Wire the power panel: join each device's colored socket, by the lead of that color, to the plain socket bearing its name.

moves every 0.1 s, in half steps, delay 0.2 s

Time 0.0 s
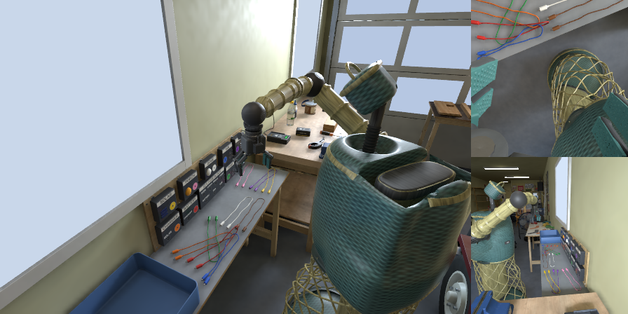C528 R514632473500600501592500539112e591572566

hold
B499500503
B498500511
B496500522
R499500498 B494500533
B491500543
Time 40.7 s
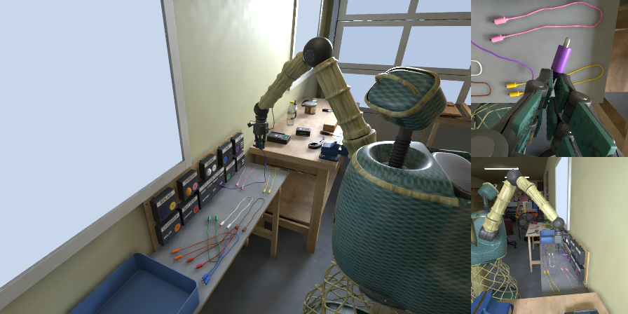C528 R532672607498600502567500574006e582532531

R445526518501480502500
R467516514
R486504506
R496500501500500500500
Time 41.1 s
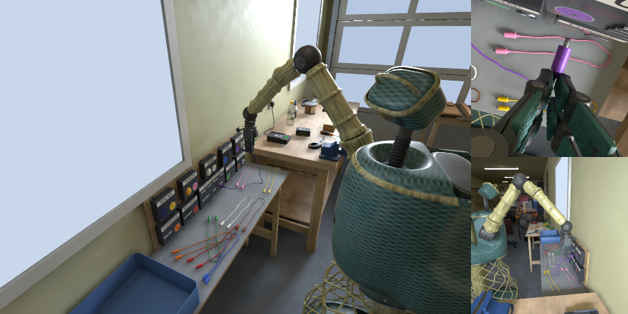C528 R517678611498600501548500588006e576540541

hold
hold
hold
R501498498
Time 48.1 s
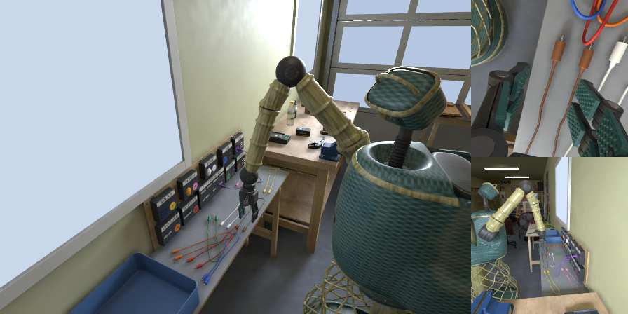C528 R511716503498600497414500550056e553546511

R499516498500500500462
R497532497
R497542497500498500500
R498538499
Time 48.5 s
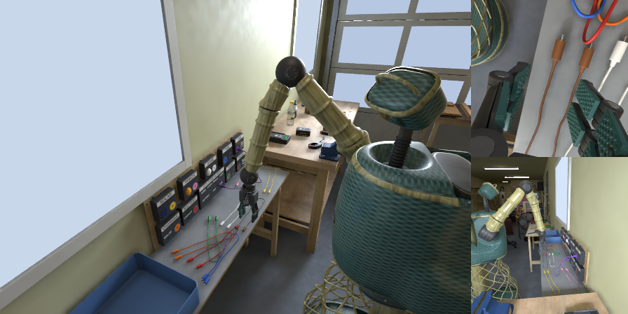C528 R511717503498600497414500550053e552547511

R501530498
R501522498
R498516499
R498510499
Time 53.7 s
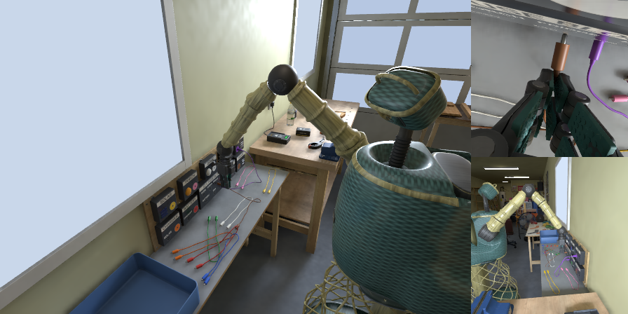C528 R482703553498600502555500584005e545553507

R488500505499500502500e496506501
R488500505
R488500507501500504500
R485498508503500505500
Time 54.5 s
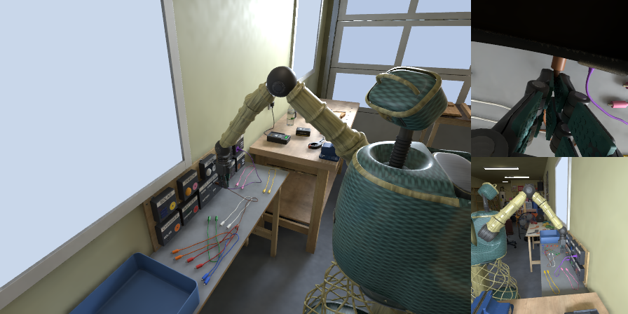C528 R479703554497600502555500583005e543555507

R497498503499500502500
R502498499498500499500
R505500497501500498500
R505500497501500498500
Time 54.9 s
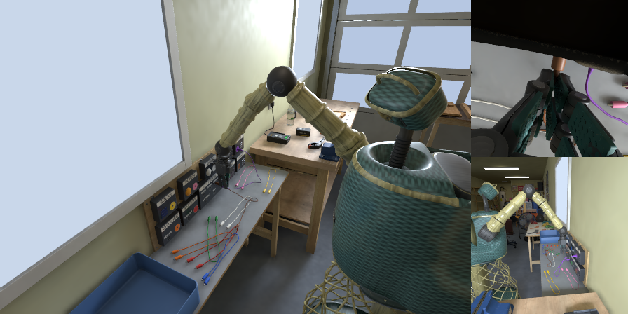C528 R479703554497600501555501584005e544554508

hold
hold
R502500499498500499510
R500500500
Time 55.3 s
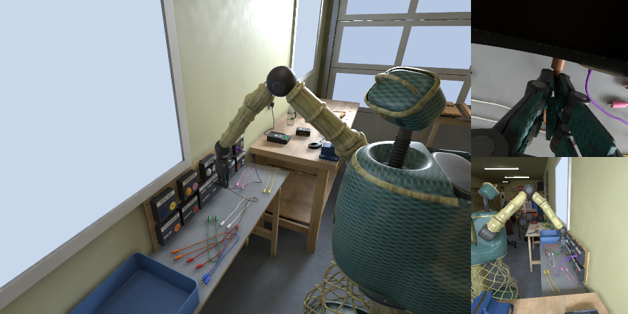C528 R479703554497600502555500584005e544554507

hold
hold
hold
R500498500
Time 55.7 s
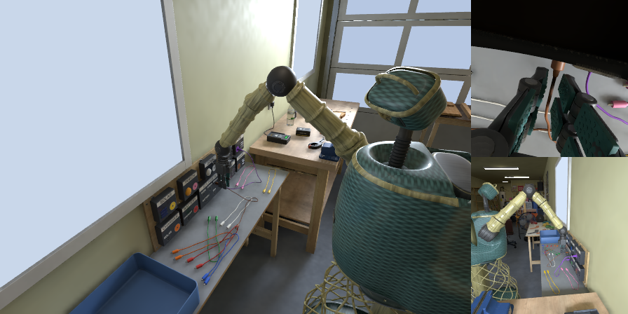C528 R479703554497600501555501584016e544554508

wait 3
R508490494
R517480484502496501500
R534476466502482501500
R547482449500464500540
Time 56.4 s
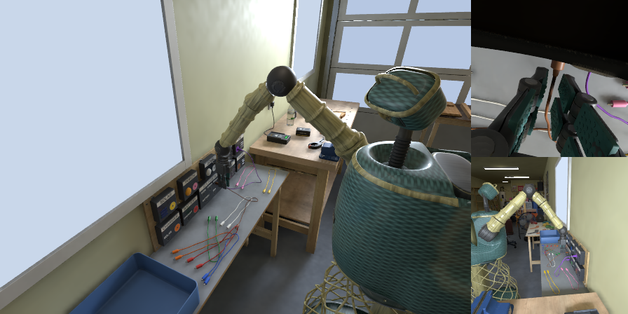C528 R480702554497600501555501584016e544554508

R550500439500446500500
R546514438500434500500
R539520440498428499500
R531518446498428499500
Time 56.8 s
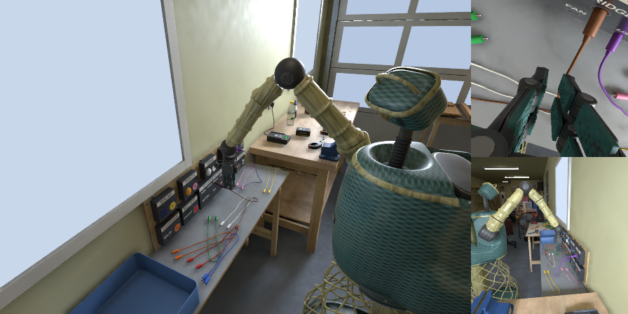C528 R488699544497600501533500594016e552546507

R528518452500428500500
R523518453500430500500
R518518449498430499500
R515518446498428501500
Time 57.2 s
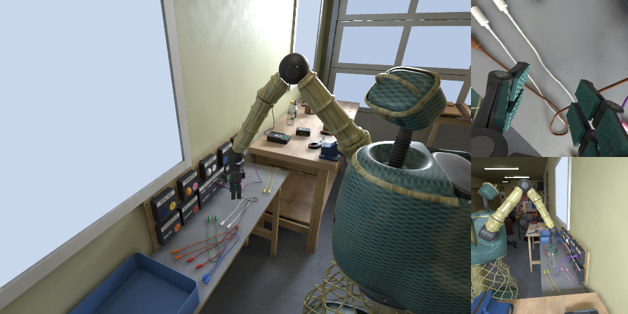C528 R496704533497600500480500598056e556544513

R514520442498430501500
R512520435498432499500
R511526430500438500500
R507530436499450502500e475516485
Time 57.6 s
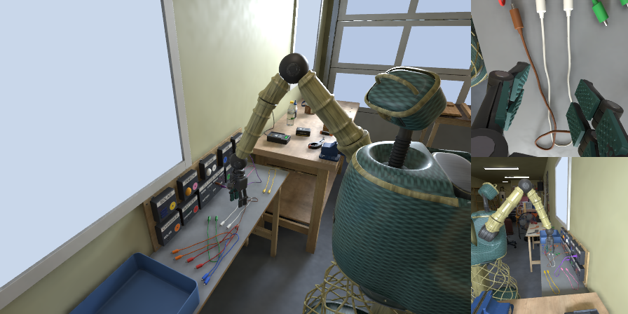C528 R499708521497600497433500574056e557545518

R505532458498470501500e475518487
R504526478498488499500e481518495
R504516495e489510501
Re497504503
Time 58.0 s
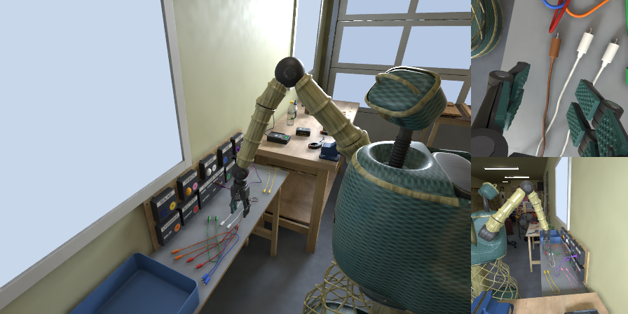C528 R501714508498600497411500545056e552548515

hold
hold
R498516499500496500462
R496532499500494500500
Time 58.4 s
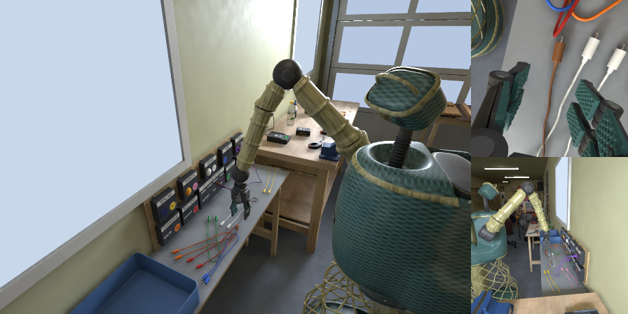C528 R501716508498600496410500544056e550549515

R496540501500492500500
R496538501500492500500
R498530499
R500522500
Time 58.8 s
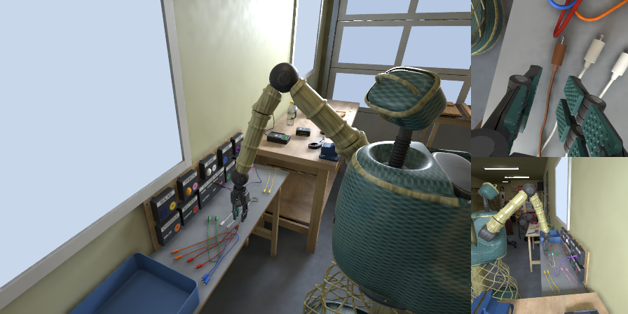C528 R500722508499600496409500541018e547553516

R500516500
R501512498
hold
R501506498500500500482
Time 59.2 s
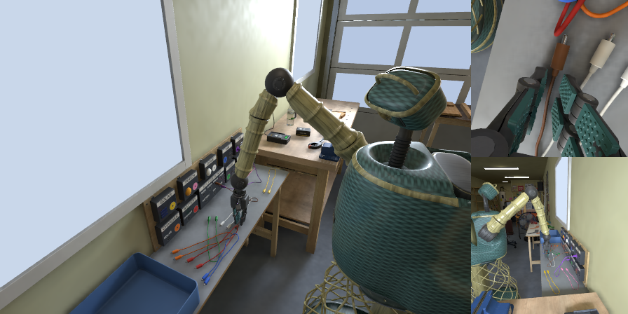C528 R500727508499600496408500539018e543558517

hold
hold
hold
hold
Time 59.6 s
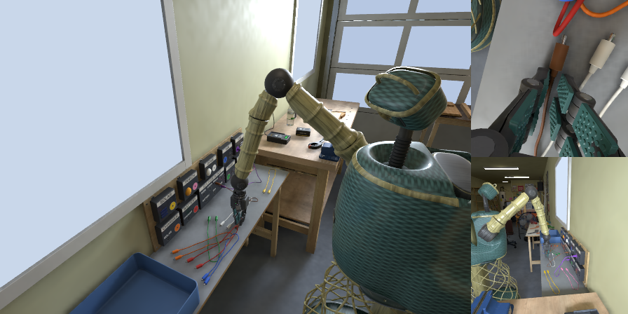C528 R500727508498600497408500539006e542558515

hold
hold
hold
R502488499
R502468501
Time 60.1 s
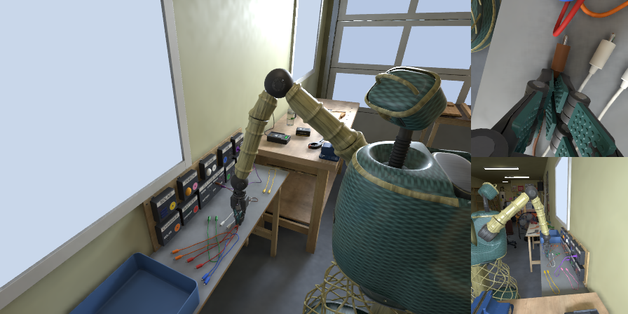C528 R500728508498600497408500539005e542558516

R500436508
R498406514
R496382522
R494374528
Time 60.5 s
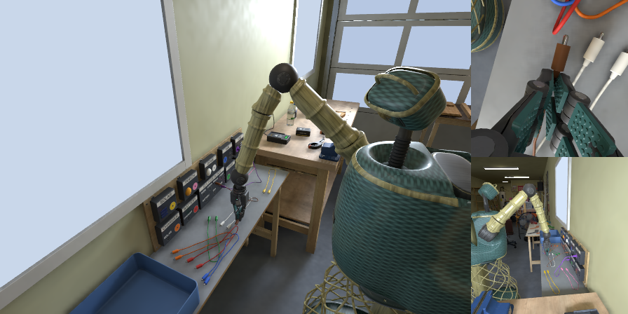C528 R500718509498600496408500539005e547553517

R493368531
R495366534
R498366539500498500500
R500372546e594454522
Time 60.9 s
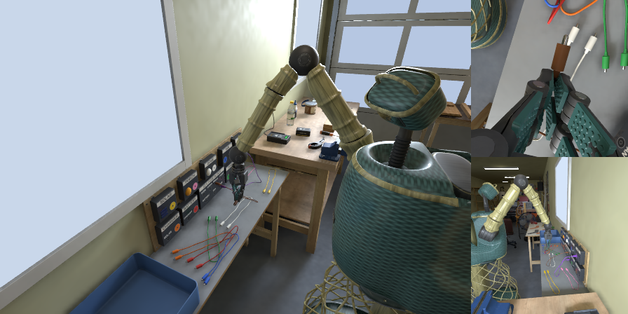C528 R499691515498600496408500539005e567538522

R505376557
R511386567
R520396584
R529410597
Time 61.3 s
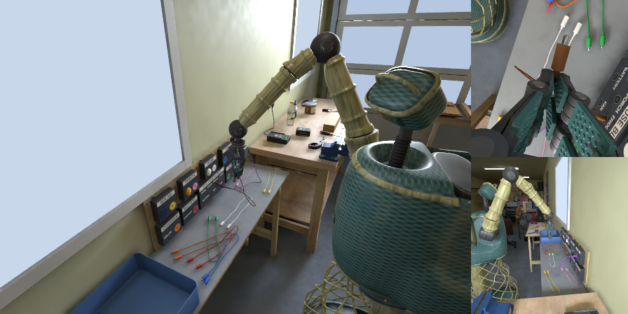C528 R500664526498600496408499538005e588527528

R539434608
R544458618
R552492620
R557522617
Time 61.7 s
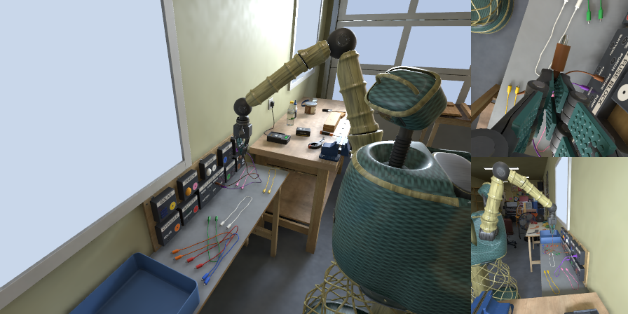C528 R507647547498600496408500538005e607524538

R559552610
R559570601501504498500
R562584590501518496500
R566592576500534494500
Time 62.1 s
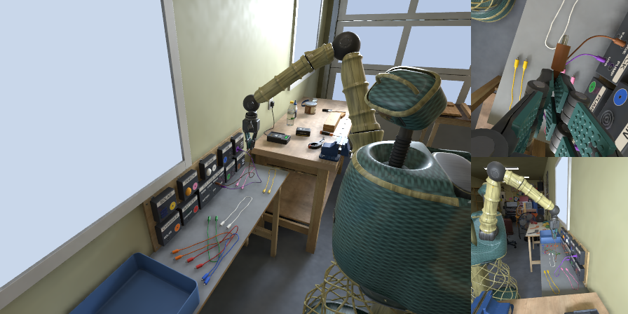C528 R519653571498600495408500539005e617529551

R568594560498548491500
R569594552496558491500
R563590544494562490500
R554586538492564492500
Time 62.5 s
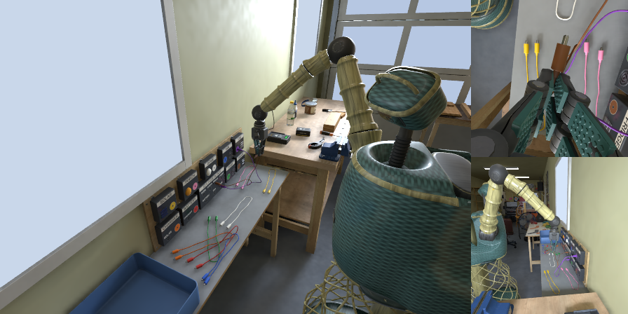C528 R533672586501600493422505562005e617534559

R546580536491564493500
R538576535491562493500
R526574534491562495500
R513574537490562497500
